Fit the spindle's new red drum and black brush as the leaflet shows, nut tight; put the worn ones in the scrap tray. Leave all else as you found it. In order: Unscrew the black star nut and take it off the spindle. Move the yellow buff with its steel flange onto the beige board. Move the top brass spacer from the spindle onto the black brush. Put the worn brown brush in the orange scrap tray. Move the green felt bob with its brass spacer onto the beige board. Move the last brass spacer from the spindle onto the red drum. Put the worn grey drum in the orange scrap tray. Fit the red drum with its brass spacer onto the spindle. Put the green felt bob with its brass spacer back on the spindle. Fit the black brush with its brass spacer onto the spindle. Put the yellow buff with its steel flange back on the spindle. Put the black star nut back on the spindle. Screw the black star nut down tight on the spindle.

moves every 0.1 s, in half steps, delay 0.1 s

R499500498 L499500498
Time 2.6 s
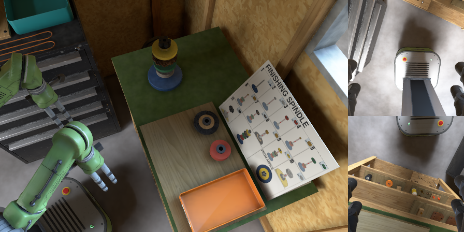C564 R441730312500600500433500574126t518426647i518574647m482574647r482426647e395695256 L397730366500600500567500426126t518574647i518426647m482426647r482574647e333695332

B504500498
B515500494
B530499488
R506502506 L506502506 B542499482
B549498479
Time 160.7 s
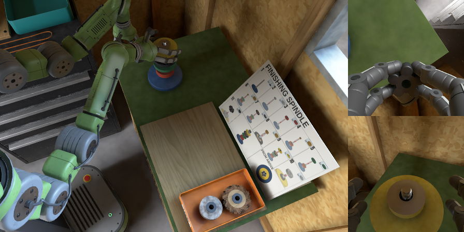C564 R496717429563550559569500427116t518434647i518566647m482565647r482434647e433698319 L454751453500600500405500531010t518513646i518487646m482478647r482523646e402699397

hold
hold
R500498496
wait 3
R487484484
R471468468
R454452450
R446446436 L500492496500498500500
R455454415 L507478492502492499500
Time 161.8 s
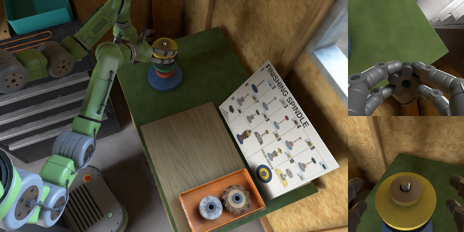C564 R490710422563550560569500428116t518434647i518566647m482566647r482434647e429700311 L454751453500600500405500531010t518513646i518487646m482478647r482523646e402699397

R471472395500502500500 L516458487502484499500
R494494375498504501500 L530430479500470500500
R510510362498506501500 L541406475500460500500
R516518361500506500500 L550388470500452500500
R515518370500506500500 L550382467500450500500
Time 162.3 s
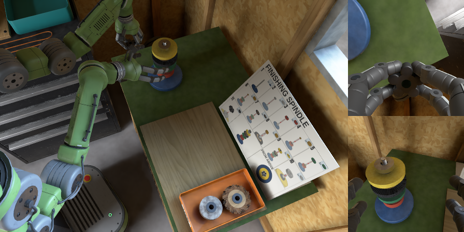C564 R485706397564550559568500426116t518434647i518566647m482566647r482434647e424705292 L460738450500600500401500512010t518513646i518487646m482478647r482523646e406694397

R512514397 L554380465500446500500
R507510430497504499500 L557388463498444501500
R503506464 L571402458498444501500
L585422451500444500500
R501500497500502500500 L592450444500448500500
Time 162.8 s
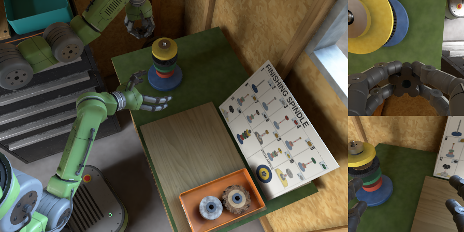C564 R487709374565550557566500425116t518434647i518566647m482566647r482434647e418707273 L477708439499600500408500460010t518513646i518487646m482478647r482523646e421671396

L592472444500454500500
L573488455501466497500
L550494466501478497500
L522500481501490497500
hold
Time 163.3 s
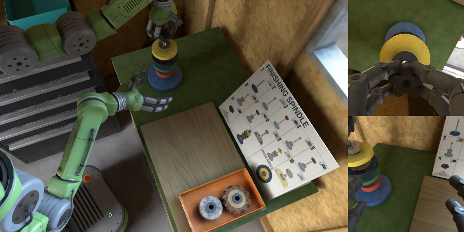C564 R488709374566550556565500424116t518434647i518566647m482566647r482434647e418707273 L496703428499600500425499434010t518513646i518487646m482478647r482523646e431660392

hold
hold
hold
hold
hold
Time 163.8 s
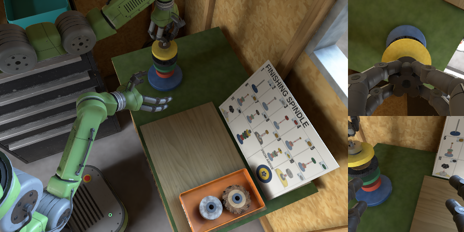C564 R488709374566550556565500424116t518434647i518566647m482566647r482434647e418707273 L496703428500600500425500433010t518513646i518487646m482478647r482523646e431661392

R497500499 L495498498
hold
hold
hold
hold
L495506498
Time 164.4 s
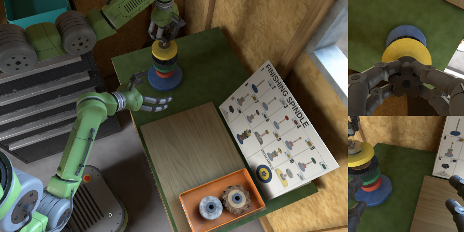C564 R488710374566550556565500424116t518434647i518566647m482566647r482434647e418707273 L496703428500600500425500433010t518513646i518487646m482478647r482523646e431661392

L495516498
L495520498
L496516497
L496514497
L496514497
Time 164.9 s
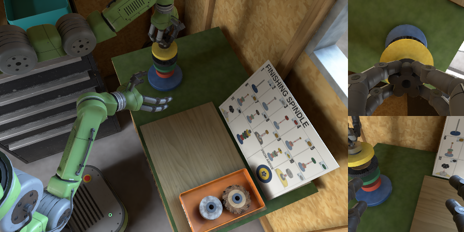C564 R488710374566550556565500424116t518434647i518566647m482566647r482434647e418707273 L496707428500600500425500433010t518513646i518487646m482478647r482523646e431663392

hold
L496502497
hold
hold
L496502497500548500500
L495502496500598500500
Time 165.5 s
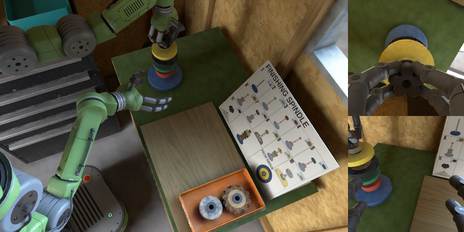C564 R488710374566550556565500424116t518434647i518566647m482566647r482434647e418707273 L496708428500600500424500435010t518513646i518488646m482479646r482523646e430664392

L495502496500624500500
L495502496500626500500
L494502497500628500500
L495502498500628500500
L495502498500626500500
